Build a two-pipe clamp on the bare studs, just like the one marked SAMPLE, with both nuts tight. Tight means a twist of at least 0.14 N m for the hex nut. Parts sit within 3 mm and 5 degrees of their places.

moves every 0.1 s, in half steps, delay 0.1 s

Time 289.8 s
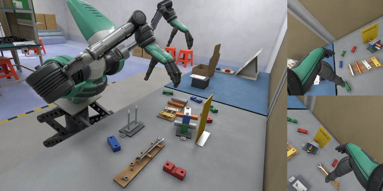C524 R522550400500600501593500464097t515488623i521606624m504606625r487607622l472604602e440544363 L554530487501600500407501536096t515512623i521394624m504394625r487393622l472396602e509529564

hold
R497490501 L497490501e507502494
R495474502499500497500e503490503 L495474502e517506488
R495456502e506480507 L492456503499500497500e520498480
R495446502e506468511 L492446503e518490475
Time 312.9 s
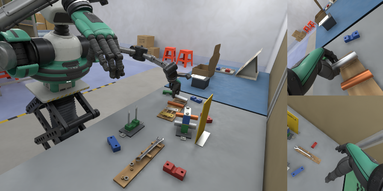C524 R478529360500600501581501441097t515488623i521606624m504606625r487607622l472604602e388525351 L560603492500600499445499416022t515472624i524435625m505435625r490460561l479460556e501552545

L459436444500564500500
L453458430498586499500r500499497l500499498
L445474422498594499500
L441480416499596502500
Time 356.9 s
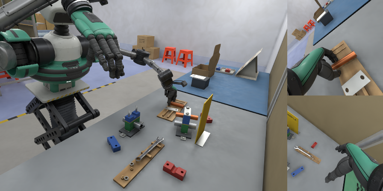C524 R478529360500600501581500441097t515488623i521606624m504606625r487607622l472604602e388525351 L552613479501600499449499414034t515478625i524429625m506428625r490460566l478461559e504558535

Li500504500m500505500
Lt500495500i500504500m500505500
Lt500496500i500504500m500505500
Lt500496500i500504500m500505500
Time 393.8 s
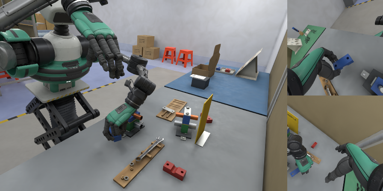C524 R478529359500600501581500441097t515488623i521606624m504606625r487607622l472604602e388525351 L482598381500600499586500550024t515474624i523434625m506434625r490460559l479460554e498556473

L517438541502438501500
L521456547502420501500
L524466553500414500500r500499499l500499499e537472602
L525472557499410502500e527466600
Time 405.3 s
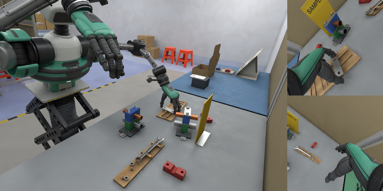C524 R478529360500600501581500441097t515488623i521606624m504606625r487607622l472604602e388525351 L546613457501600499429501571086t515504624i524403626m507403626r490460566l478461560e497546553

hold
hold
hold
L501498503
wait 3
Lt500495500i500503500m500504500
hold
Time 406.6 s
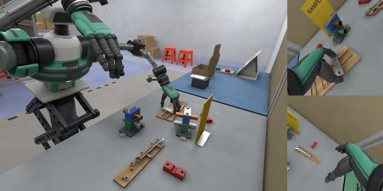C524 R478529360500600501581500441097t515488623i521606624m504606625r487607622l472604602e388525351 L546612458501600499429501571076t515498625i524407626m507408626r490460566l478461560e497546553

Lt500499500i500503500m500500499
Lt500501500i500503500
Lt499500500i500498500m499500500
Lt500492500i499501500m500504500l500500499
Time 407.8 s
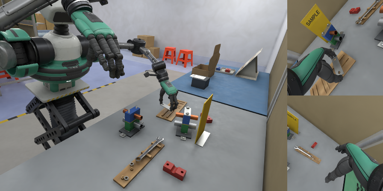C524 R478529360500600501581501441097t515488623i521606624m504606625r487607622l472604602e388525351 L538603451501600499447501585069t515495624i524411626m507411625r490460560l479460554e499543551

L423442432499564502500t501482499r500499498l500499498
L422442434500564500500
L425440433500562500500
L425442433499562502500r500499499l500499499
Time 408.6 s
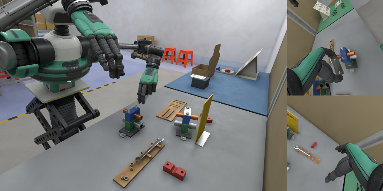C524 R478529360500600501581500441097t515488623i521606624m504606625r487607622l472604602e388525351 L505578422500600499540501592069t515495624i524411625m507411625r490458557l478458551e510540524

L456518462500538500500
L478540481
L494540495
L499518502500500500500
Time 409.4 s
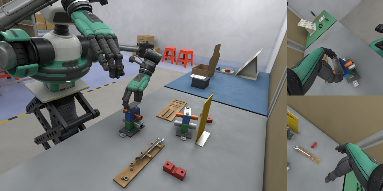C524 R478529360500600501581500441097t515488623i521606624m504606625r487607622l472604602e388525351 L496584415500600499560501580069t515495624i524411625m507411625r490458556l478458551e511543516

L503516497513500519500
L502516496511500514500
L501512498
L500510500502500501500
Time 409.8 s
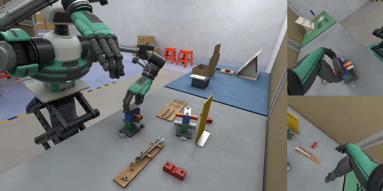C524 R478529359500600501581501441097t515488623i521606624m504606625r487607622l472604602e388525351 L497587414491599507560500580069t515495624i524411625m507411625r490458556l478458551e511545512

L499510502
hold
L500502500
hold
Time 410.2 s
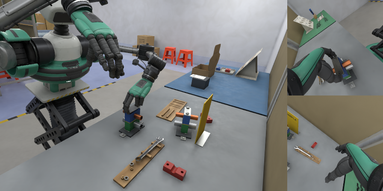C524 R478529360500600501581500441097t515488623i521606624m504606625r487607622l472604602e388525351 L497589415490599507560500580069t515495624i524411625m507411625r490458556l478458551e511546512

hold
L500506500e500496500
L500512500e500500500
L500508500e500502500
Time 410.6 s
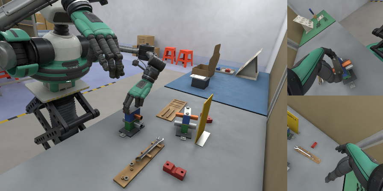C524 R478529360500600501581500441097t515488623i521606624m504606625r487607622l472604602e388525351 L497590414491599507560500580069t515495624i524411625m507411625r490458556l478458551e511546512

hold
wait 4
Lt501485499i500506500m499508499r500499500
Lt500494500i500502500m500503500
Lt500501500i500499500m500499500r500501500
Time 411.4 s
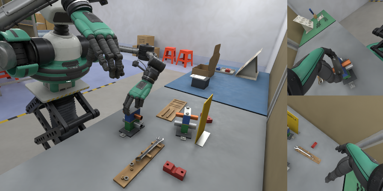C524 R478529360500600501581500441097t515488623i521606624m504606625r487607622l472604602e388525351 L497591414491599507560500580069t515495624i524411625m506411625r490457556l478458551e511546512

Lt500501500i500499500m500499500r500501500
Lt500502500i500498500m500498500
Lt500502500i500498500m500498500
Lt500505500i500495500m500495500r500500501l500500501
Lt500505500m500495500r500500503l500501504
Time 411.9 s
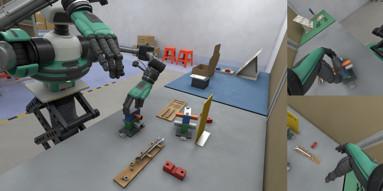C524 R478529360500600501581500441097t515488623i521606624m504606625r487607622l472604602e388525351 L497591415491599507560500580076t515498624i524408625m506408625r490458556l478458551e511546512

Lr500501503l500501503
Lr500501507l501502505
Ll500500503
Ll500500503
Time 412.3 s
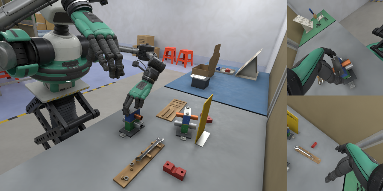C524 R478529360500600501581500441097t515488623i521606624m504606625r487607622l472604602e388525351 L497591414491599507560500580084t515503624i524404625m507404625r490459562l478460556e511546512

L500496500r500500502
L500480500r500500502
L500462500l501500501
L500456500
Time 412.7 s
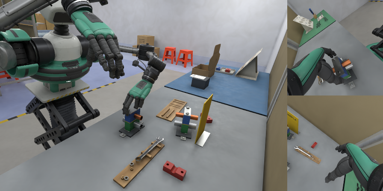C524 R478529360500600501581501441097t515488623i521606624m504606625r487607622l472604602e388525351 L497588414491599507560500580084t515503624i524404625m507404625r490459566l478460558e511545512

L499462502
L500476500l500501501
hold
hold
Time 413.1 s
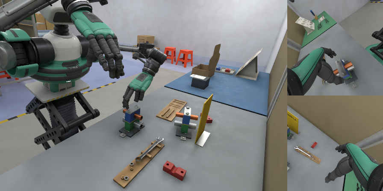C524 R478529360500600501581500441097t515488623i521606624m504606625r487607622l472604602e388525351 L497581414491599507560500580084t515503624i524404625m507404625r490459566l478461559e511543511

hold
Li499499500m500501500
Lt500502500i497497500m499514498
Lt500505500i495494500m498536486
Lt500508499i493493498m499547463
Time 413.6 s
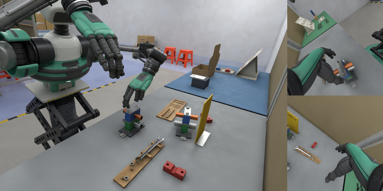C524 R478529360500600501581500441097t515488623i521606624m504606625r487607622l472604602e388525351 L497581414491599507560500580080t515505624i521400625m505422621r490459566l478461559e511543511

Lt500507499i494495498m501534456
Lm501515471
Lm501503489
Lm500501494
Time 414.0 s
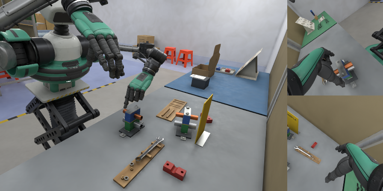C524 R478529360500600501581500441097t515488623i521606624m504606625r487607622l472604602e388525351 L497581414491599507560500580070t515512623i515399625m506456579r490459566l478461559e511543511

hold
R503500488 L499502493500496500500t500495501i500504500m500500497
R512500464 L498508479500488500500t500490501i500509500
R521500439 L499516464499482497500t500487501i500509500e500496480
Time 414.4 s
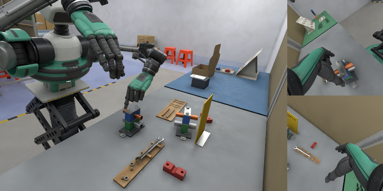C524 R479529356500600501581501441097t515488623i521606624m504606625r487607622l472604602e389525351 L497582413490599507556500583061t515507624i515405627m506456574r490459566l478461559e511543510

R527500420 L496518454499478497500t500488499i500506498e500494476
R526500419498500499500 L497520448499474497500t500489493i500507490e499496469
R521500435 L498524442500470496500t500487485i500511483
R513498457 L498526437498468495500t501490484i501510484
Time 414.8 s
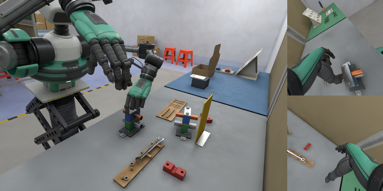C524 R484529340500600501581501441097t515488623i521606624m504606625r487607622l472604602e392525351 L496587401491599505540499592037t515489617i515418616m506456574r490459566l478461559e511542504

L497526435498466495500t501492489i501509491
R501498498 L497526435500466496500t501489496i501510498
L497526433497466497500t501493499i501505500
L496528432497466497500t501493499i501505500e487492446
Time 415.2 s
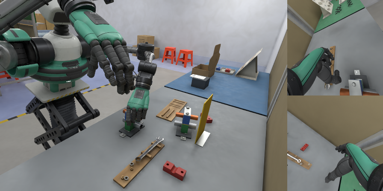C524 R485529338500600500581500441097t515488623i521606624m504606625r487607622l472604602e392525352 L496593386493600502515499599019t517477607i517430608m506456574r490459566l478461559e509542493

L496528432500466496500t500501500i500501500
L497526433498466495500t499501499i500504498m500500498r500500499l501500499
L497526435498466495500t500502500i500503500m501500500r500501500l501500500
L497526435498466495500t500496500m500500501
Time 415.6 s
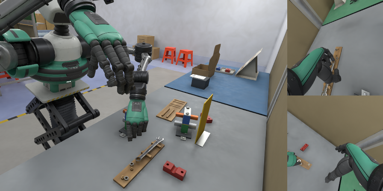C524 R485529338500600500581500441097t515488623i521606624m504606625r487607622l472604602e392525352 L495599372495600501490499600017t516477606i517433607m506456573r490460566l479461559e504541480

L497526433498466495500t501496500m500500501
L497528433500466496500
L497528435500466496500t500498499i500504499m500500499r500499499
L497526439498468495500t500500501i500499500m499500500r500499500
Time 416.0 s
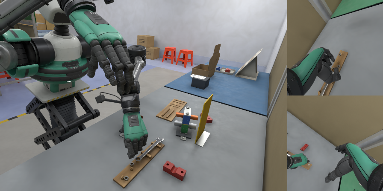C524 R485529338500600500581500441097t515488623i521606624m504606625r487607622l472604602e392525352 L495605357497600500466499594012t517473606i517435608m506456574r490460566l479461559e495544465

L497524448498474495500t500499500i500502500m500500499
L497526459500478496500i500498500m500500501e446530454
L498524471499482497500i500499500e454534466
L499520482499490497500e466526478
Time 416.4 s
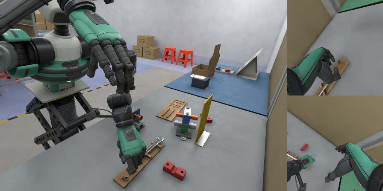C524 R485529338500600500581500441097t515488623i521606624m504606625r487607622l472604602e392525352 L494610348499600499452500588011t517472606i518435608m506457574r490459566l479461559e486547456

L501510492e483512490
L500504500500498500500e497504497
hold
hold
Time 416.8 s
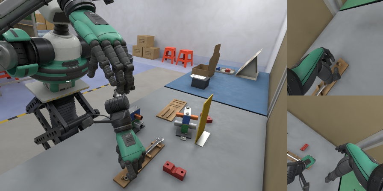C524 R485529338500600500581500441097t515488623i521606624m504606625r487607622l472604602e392525352 L494612347500600499449501586012t517472606i518434608m506457575r490459566l479461559e482551453

hold
hold
R499498502
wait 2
L502508495500516500500
L505518489500532500500
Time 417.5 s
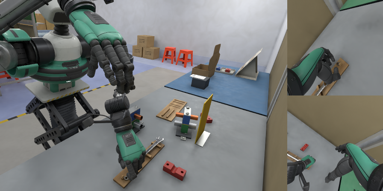C524 R485529338500600500581500441097t515488623i521606624m504606625r487607622l472604602e392525352 L495612347500600499449501586012t517472606i518434608m506457575r490459566l479461559e482551453

R500498500 L505526489500526500500
L503528493500512500500
L500516496
L500504500
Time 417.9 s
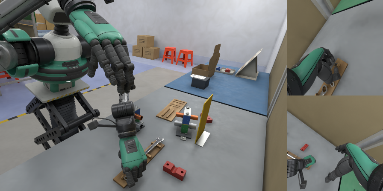C524 R485529338500600500581500441097t515488623i521606624m504606625r487607622l472604602e392525352 L495617344500600499464501593012t517472606i518434608m506457575r490459566l479461559e478554451

hold
hold
Lt500498500i500503500
Lt500495500i500505500
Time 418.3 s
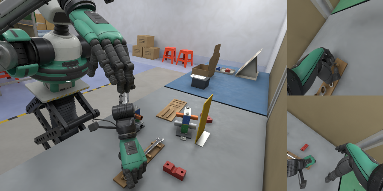C524 R485529338500600500581500441097t515488623i521606624m504606625r487607622l472604602e392525352 L496618344500600499464501593011t517471606i518434608m506457575r490459566l479461559e477555451

hold
Li500505500
Li500505500
Lt500499500i500505500
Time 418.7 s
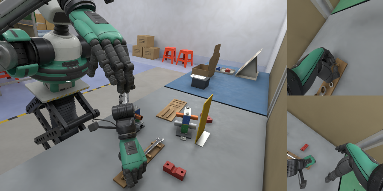C524 R485529338500600500581500441097t515488623i521606624m504606625r487607622l472604602e392525352 L496617344500600499464501593004t517467606i518440608m506457575r490459566l479461559e477555451

Lt501498500i501505500
Lt501500500i500501499m500500499
Lt501498498i501503497m500500497r500500497l500500498
Lt500497498
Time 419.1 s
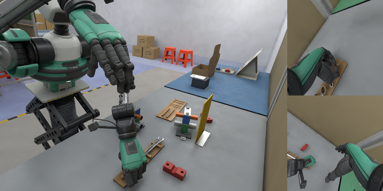C524 R485529338500600500581500441097t515488623i521606624m504606625r487607622l472604602e392525352 L496617344500600499464501593002t518467606i518442608m506457573r490459566l479461559e477555451

L500498500t500495498i501505498m500500497r500500497l501500497
L500488500m500500497r500500497
L499478502m500500497r500500497l501499498
L500472509500494500500m500500497r500500497l500500498
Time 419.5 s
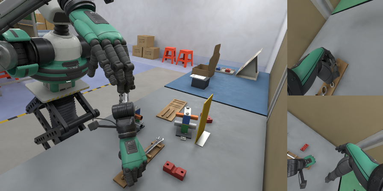C524 R485529338500600500581500441097t515488623i521606624m504606625r487607622l472604602e392525352 L495615344500600499464501593002t518466606i519442608m506456569r490460562l479461556e478554451

L502472521500484500500
L502472545500464500500m500500497r500500497l500500498
L504468568500446500500e559486549
L505460590500428500500m500500497r500499497l500499498
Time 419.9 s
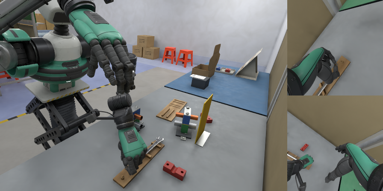C524 R485529338500600500581500441097t515488623i521606624m504606625r487607622l472604602e392525352 L496609353500600499442501581002t518466606i519442608m506456566r490460558l479460553e489550459

L507452606502414501500
L507450615502406501500
L506448617502404501500m500499498r499499499l500499499e522470523
L506450619504404502500e518468519
